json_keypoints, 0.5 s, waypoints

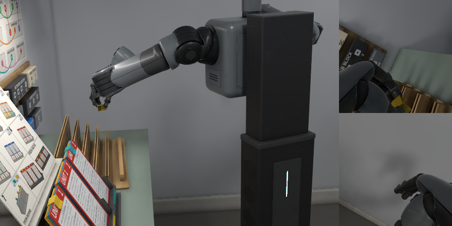R 723 -394 287, 0 0 -100, 91 -42 0, 96, tips 17 -13 122, 29 106 123, 6 107 125, -18 107 121. L 565 393 172, -22 15 -96, -69 -72 4, 13, tips 17 -31 123, 25 -61 124, 6 -60 124, -14 -42 56. Base. Camera -1322 867 689, 89 -36 -28, -39 -92 -4
{"right": {"points": [723.6, -394.3, 406.7, 670.5, -369.9, 286.9, 775.8, -418.5, 286.4], "thumb": [16.9, -12.7, 121.9], "index": [29.1, 106.0, 123.5], "middle": [5.6, 107.0, 124.6], "ring": [-18.0, 106.8, 121.1]}, "left": {"points": [591.2, 375.2, 288.1, 554.0, 381.3, 173.0, 576.6, 405.1, 171.7], "thumb": [16.6, -31.4, 122.8], "index": [24.8, -61.2, 123.8], "middle": [5.6, -60.4, 124.1], "ring": [-13.5, -42.2, 56.3]}, "base": [0.0, 0.0, 0.000]}

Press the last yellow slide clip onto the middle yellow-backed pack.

{"right": {"points": [723.3, -394.1, 406.9, 670.3, -369.9, 287.1, 775.6, -418.5, 286.8]}, "left": {"points": [545.8, 382.8, 321.8, 496.8, 374.6, 212.1, 514.4, 381.7, 205.6], "thumb": [20.8, -63.6, 108.1], "index": [23.8, -45.6, 117.6], "middle": [5.6, -45.0, 116.4], "ring": [-13.3, -41.9, 57.0]}}
